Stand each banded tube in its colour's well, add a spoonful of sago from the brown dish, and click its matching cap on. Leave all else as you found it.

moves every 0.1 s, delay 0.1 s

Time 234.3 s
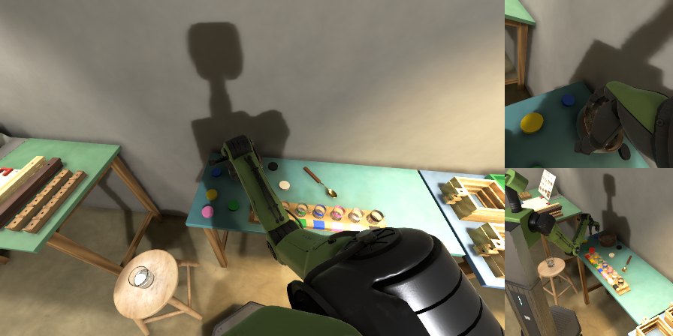C549 R474648380501600499466501594072t515503624i524590625m506590625r490540566e521628299 E470549

R460505536501493501500
R466510531501494501500
R478520520501496500500
R489527510
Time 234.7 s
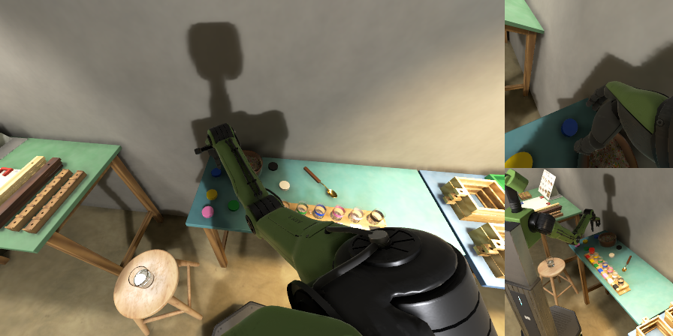C549 R458650394500600499457501590072t515503624i524590625m506590625r490540566e507616310 E470549

R497529503
R500524501501500501500
R501516500
hold
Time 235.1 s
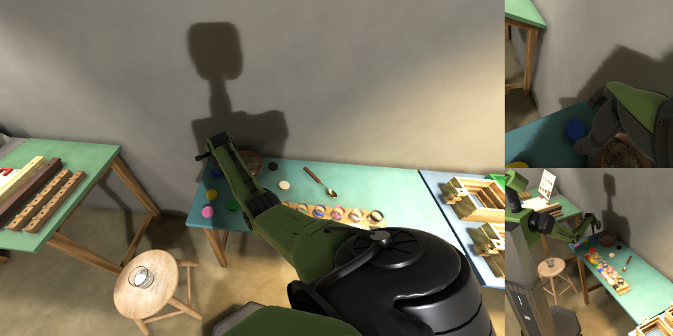C549 R456661396500600500456500590072t515503624i524590625m506590625r490540566e505614312 E470549

hold
hold
R501512498t500505500i500495500m500495500
R501523496
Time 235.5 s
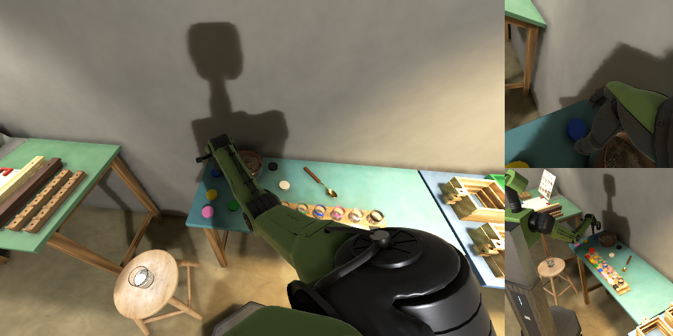C549 R456663395500600500456500590071t515504624i524589625m506590625r490540566e506615311 E470549

R501528496t500505500i500495500m500495500
R500524499t500505500i500495500m501495500
R500515500t500505500i500495500m501495500
Rt500505500i500495500m500495500
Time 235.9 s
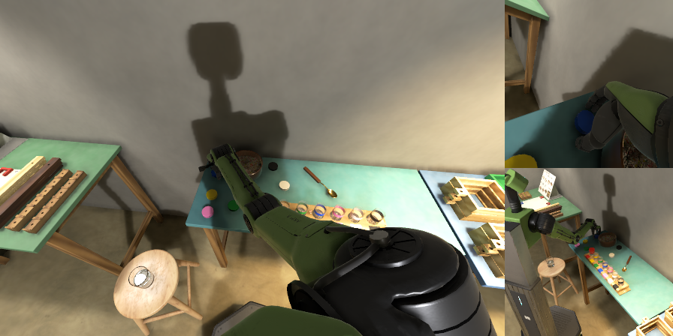C549 R457673394500600500456500590059t515510624i524583625m506583625r490540566e506616311 E470549

Rt500504500i500495500m500495500
Rt500504500i500495500m500495500
Rt500504500i500495500m500495500
Rt500504500i500495500m500495500
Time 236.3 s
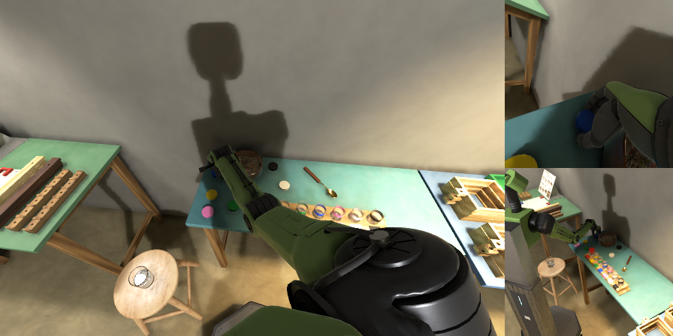C549 R457673394500600500456500590047t515515624i524577625m506577625r490540566e506615311 E470549

Rt500504500i500495500m500495500
Rt500504500i500495500m500495500
Rt500501500i500499500m500499500
Rt501510499i499496499m500497499r500500499
Rt501519496i499493498m500493497r500500497
